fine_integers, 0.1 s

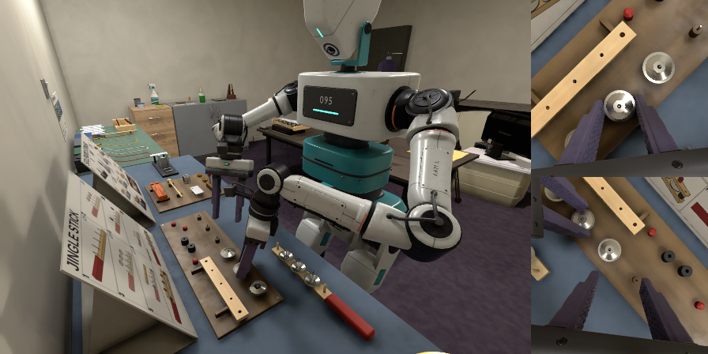R 461 -54 882, 24 21 -95, 65 -76 0, 58. L 487 78 811, 25 -18 -95, -59 -81 0, 44. Base. Camera 716 539 1283, -50 -76 -40, -83 56 -1
46134,-5435,88233,-28083,-10431,-4580,5838,48708,7839,81107,28632,-9307,4538,4382,0,0,0

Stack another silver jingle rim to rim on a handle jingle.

46133,-5433,88233,-28082,-10432,-4580,5837,48709,7841,82107,28618,-9322,4543,3317,0,-2,-2
